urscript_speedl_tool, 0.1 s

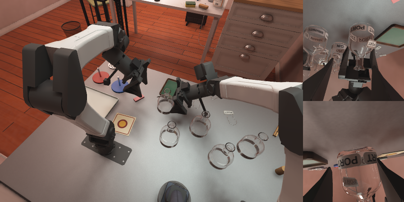R 102 571 424, -79 58 17, -21 1 -98, 75. L -35 469 427, 71 69 -17, 29 -7 95, 65. Camera 605, 0 79 61, 100 0 0

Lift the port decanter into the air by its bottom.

speedl(in_tool([0.003, 0.014, 0.016, -0.01, 0.03, -0.03]), a=5) # right
rq_move(0) # right
speedl(in_tool([0.000, 0.000, 0.000, 0.00, 0.00, 0.00]), a=5) # left
rq_move(33) # left
